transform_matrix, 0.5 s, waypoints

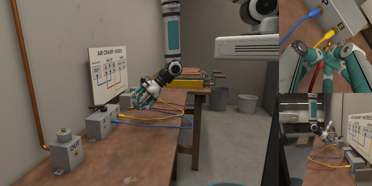R 497 257 93, 54 50 -68, 49 -84 -23, 5, tips 0 -10 139, 6 -2 137, 5 7 138, -3 13 142, -11 -10 142. Base. Camera -12 891 380, 58 -77 -27, -80 -60 -4
matrix: 0.687 0.492 0.535 0.497 0.215 -0.841 0.497 0.257 0.695 -0.226 -0.683 0.093; gripper: 0.005; thumb: 0.000 -0.010 0.139; index: 0.006 -0.002 0.137; middle: 0.005 0.007 0.138; ring: -0.003 0.013 0.142; little: -0.011 -0.010 0.142
base: 0.000 0.000 0.000

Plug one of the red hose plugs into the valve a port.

matrix: 0.718 0.206 0.665 0.475 -0.013 -0.951 0.308 0.371 0.696 -0.230 -0.680 0.083; gripper: 0.015; thumb: 0.000 0.007 0.127; index: -0.018 0.006 0.115; middle: -0.011 -0.014 0.116; ring: 0.013 -0.018 0.111; little: 0.019 0.009 0.112
